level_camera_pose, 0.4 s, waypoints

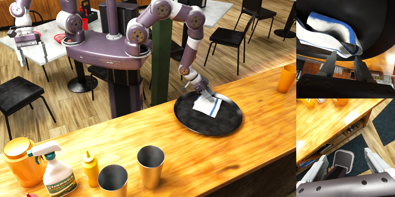R -520 539 944, 15 92 -37, -99 14 -5, 94. L 356 809 1039, 70 68 -20, 28 0 96, 46. Camera 1802, 0 62 78, 100 0 0
R370635486515592463401514495094 L589702510570568480528500596046

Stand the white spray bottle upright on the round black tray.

hold
